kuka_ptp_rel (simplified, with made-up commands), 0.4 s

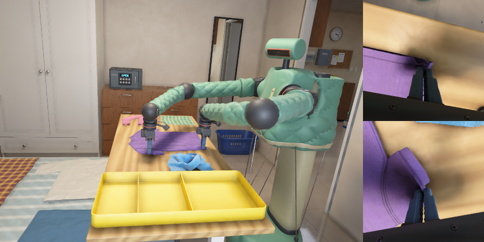R joints 86 2 -92 67 -93 86 -116, 869 212 31, 0 0 -100, -1 100 0, 5. L joints 95 45 -108 131 82 -77 86, 560 125 19, 0 0 -100, 0 100 0, 4. Torso joints 617. Base. Camera 916 1414 546, -16 -95 -28, -99 15 7

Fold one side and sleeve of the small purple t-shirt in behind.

R: PTP_REL {A1 2.25, A2 2.44, A3 1.30, A4 2.81, A5 1.50, A6 2.17, A7 0.23}
R: GRIP(4.7)
L: PTP_REL {A1 1.70, A2 -0.88, A3 0.05, A4 -0.04, A5 2.06, A6 -0.60, A7 0.37}
L: GRIP(4.0)
SET_torso({t1 -1.3})
